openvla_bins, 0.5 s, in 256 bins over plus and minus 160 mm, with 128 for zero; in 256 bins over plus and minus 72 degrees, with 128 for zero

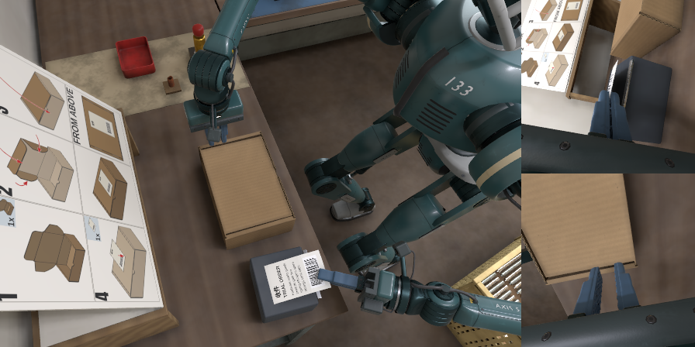R -97 -79 858, -4 48 87, -95 26 -18, 18. L 123 198 744, -96 -19 20, 10 44 89, 0. Base. Camera 1591, 4 -48 -88

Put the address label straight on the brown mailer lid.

128 128 128 128 128 128 41 118 107 107 128 127 128 0 128 128 128
